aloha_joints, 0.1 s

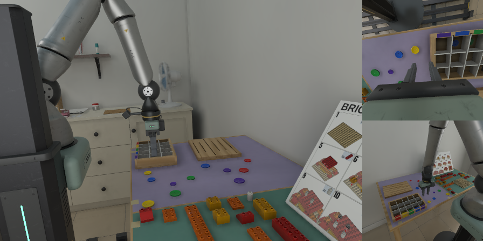R joints 59 30 -14 138 29 15 -6, 146 -319 77, 0 0 -100, 100 -7 0, 32. Torso joints 538. Base. Camera -727 -252 369, 96 -19 -21, -21 -98 -6
[1.032, 0.521, -0.244, 2.406, 0.515, 0.257, -0.107, 0.29, 0.538, 0.000, 0.000, 0.000]

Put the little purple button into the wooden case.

[1.196, 0.527, -0.233, 2.396, 0.482, 0.257, -0.228, 0.29, 0.538, 0.000, 0.000, 0.000]
